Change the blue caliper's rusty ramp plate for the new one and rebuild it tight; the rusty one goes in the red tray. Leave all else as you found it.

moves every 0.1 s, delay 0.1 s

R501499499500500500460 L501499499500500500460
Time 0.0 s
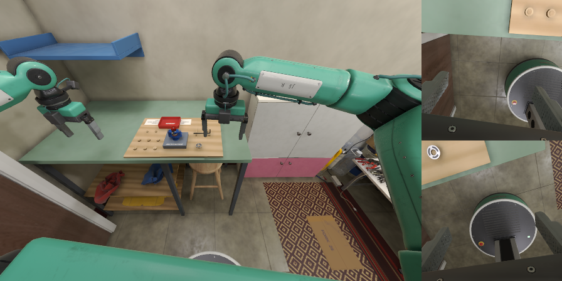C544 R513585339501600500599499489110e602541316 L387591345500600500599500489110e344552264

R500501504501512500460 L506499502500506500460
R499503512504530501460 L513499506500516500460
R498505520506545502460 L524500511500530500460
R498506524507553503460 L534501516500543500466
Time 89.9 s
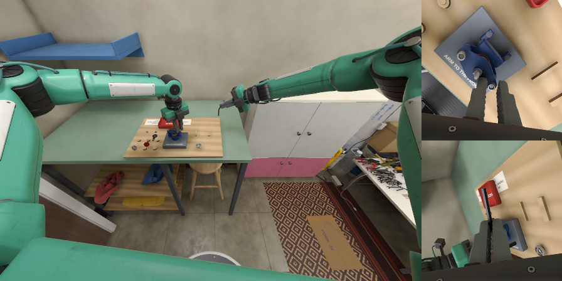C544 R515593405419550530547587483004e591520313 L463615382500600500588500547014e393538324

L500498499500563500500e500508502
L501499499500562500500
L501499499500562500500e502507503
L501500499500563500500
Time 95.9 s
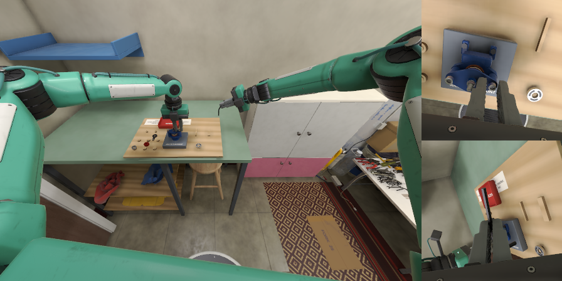C544 R515593405419550530547587483004e591520313 L463615382500600500598500480015e392540324

L500499499500563500500e501507502
L500499499500563500500
L500499499500562500500e501506502
L501499498500562500500
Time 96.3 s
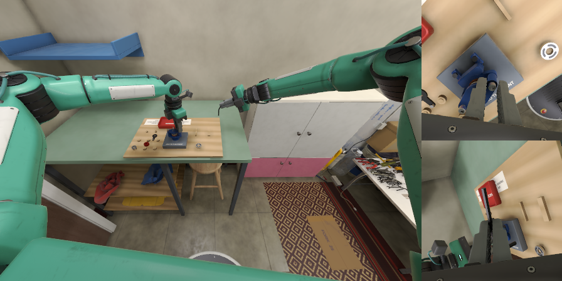C544 R515592405419550530547587483004e591520313 L463615382500600500546500411015e391543325

L501498499501563500500e502504502
L500499499501563500500
L500499499500562500500
L500499498500562500500e501507502
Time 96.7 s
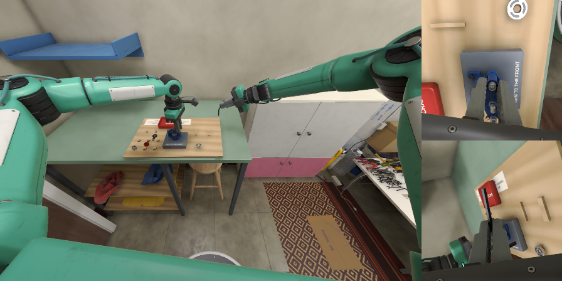C544 R515593405419550530547587483004e591520313 L463614382500600500459500409015e390545325

L501499499500563500500
L501499499501563500500e501503501
L501500499500562500500
L500498499500562500500e502505502
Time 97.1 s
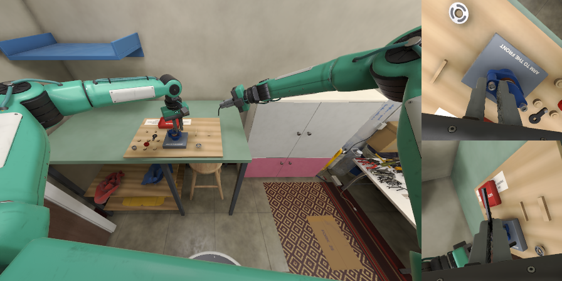C544 R515593405419550530547587483004e591520313 L463615382500600500403500475015e390547325

L500499499500558500500
L500498499501538500500
hold
hold
